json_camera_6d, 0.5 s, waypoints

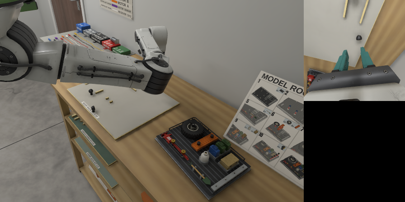R 19 -105 1056, -4 80 60, 35 -55 76, 38. Base. Camera 649, 3 -80 -60
{"arm": {"position": [0.019, -0.105, 1.056], "rotation": [-0.935, -0.238, 0.262, 0.353, -0.547, 0.759], "gripper": 0.038}, "base": [0.000, 0.000, 0.000]}

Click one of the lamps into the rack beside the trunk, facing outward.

{"arm": {"position": [0.001, -0.114, 1.089], "rotation": [-0.910, -0.271, 0.313, 0.413, -0.536, 0.736], "gripper": 0.038}, "base": [0.000, -0.001, 0.000]}
